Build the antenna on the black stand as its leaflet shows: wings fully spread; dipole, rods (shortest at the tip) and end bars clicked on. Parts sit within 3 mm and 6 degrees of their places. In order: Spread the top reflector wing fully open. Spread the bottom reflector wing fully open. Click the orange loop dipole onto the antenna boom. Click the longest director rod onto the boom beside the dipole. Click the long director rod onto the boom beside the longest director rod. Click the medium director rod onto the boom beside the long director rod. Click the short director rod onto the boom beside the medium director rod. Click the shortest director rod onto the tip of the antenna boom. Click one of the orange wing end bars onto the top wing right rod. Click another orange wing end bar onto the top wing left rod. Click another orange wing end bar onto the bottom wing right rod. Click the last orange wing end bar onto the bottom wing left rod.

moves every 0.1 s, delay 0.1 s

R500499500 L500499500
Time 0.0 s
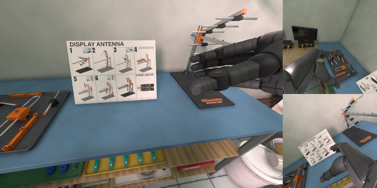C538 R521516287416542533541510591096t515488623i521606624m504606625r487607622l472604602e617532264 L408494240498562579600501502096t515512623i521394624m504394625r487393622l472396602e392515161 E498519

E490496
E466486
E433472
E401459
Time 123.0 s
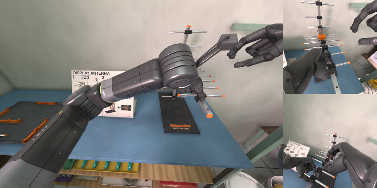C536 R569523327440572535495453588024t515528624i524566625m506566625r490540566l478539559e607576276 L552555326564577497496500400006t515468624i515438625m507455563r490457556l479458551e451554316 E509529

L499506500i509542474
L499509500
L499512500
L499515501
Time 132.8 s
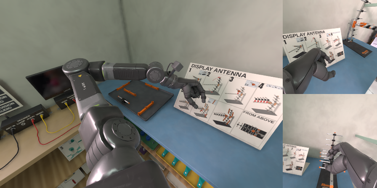C537 R620522217501572569574453548024t515528624i524566625m506566625r490540566l478539559e595576158 L548577331540575448415509448017t515476625i515430625m506457574r490460566l478461559e432538346 E569534

L458513530500496500500
L458513529500496501500
L458512529500496501500
L458511530500496501500
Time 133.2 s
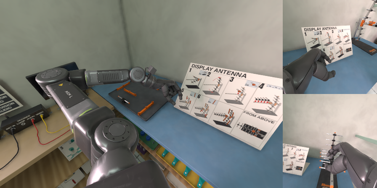C537 R620522217501572569574453548024t515528624i524566625m506566625r490540566l478539559e595576158 L530582344544575450419509442017t515476625i515430625m506457574r490460566l478461559e416540332 E569534

L458510530500497501500
L458509530500497501500
L458508530500497501500
L458507530500497502500
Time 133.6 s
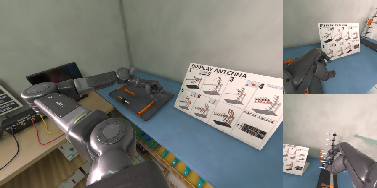C537 R620522217501572569574453548024t515528624i524566625m506566625r490540566l478539559e595576158 L511587358547575453422509438017t515476625i515430625m506457574r490460566l478461559e407548322 E569534

L459507530499498502500
L459506531499498502500
L458505531499498502500
L458505531499498502500
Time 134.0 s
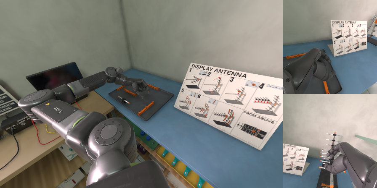C537 R620522217501572569574453548024t515528624i524566625m506566625r490540566l478539559e595576158 L490590373547575453425506434017t515476625i515430625m506457574r490460566l478461559e404554318 E569534

L459505530499498503500
L459505530499498503500
L459505530499498502500
L459506530499498502500
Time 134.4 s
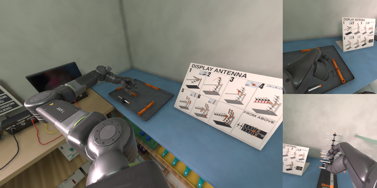C537 R620522217501572569574453548024t515528624i524566625m506566625r490540566l478539559e595576158 L473593385546575453427503432017t515476625i515430625m506457574r490460566l478461559e406555320 E569534

L460509530499498502500
L463516528500498502500e514514521
L468525524500498502500e515517520
L479528515
